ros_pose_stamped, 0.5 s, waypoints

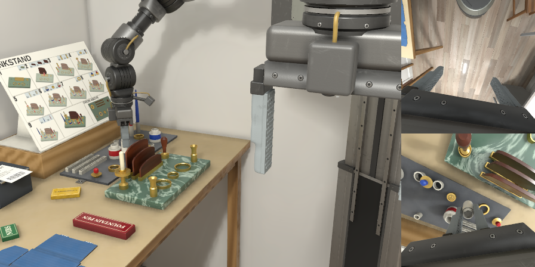R 315 -630 882, 0 0 -100, 32 95 0, 25. L 569 395 1233, 0 0 -100, -50 87 0, 110. Base. Camera 858 633 1398, -52 -79 -34, -83 55 -1
right_pose: {position: {x: 0.3146, y: -0.6300, z: 0.8820}, orientation: {x: 0.162, y: 0.987, z: -0.002, w: 0.001}}
right_gripper: {position: 0.0247}
left_pose: {position: {x: 0.5695, y: 0.3946, z: 1.2330}, orientation: {x: 0.257, y: -0.967, z: 0.002, w: 0.000}}
left_gripper: {position: 0.1100}
base: {forward: 0.0000, left: 0.0000, turn_left: 0.000}

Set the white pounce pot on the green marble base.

right_pose: {position: {x: 0.2928, y: -0.5525, z: 0.9609}, orientation: {x: 0.050, y: 0.999, z: 0.000, w: -0.002}}
right_gripper: {position: 0.0178}
left_pose: {position: {x: 0.5691, y: 0.3951, z: 1.2326}, orientation: {x: 0.257, y: -0.967, z: 0.003, w: 0.000}}
base: {forward: 0.0003, left: 0.0000, turn_left: 0.001}
